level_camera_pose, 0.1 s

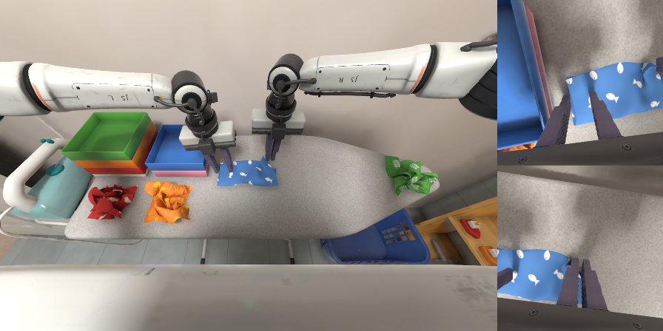R 70 426 337, -2 100 0, 100 2 0, 6. L -80 436 297, 13 99 0, 99 -13 0, 34. Base. Head 0 55. Camera 1343, 0 82 57, 100 0 0
R518606334498600500600502500006 L480609324513599500599487500034 B500500500 E500500

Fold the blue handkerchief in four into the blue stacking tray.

R518606334498600500600502500001 L480609324511599500599489500034
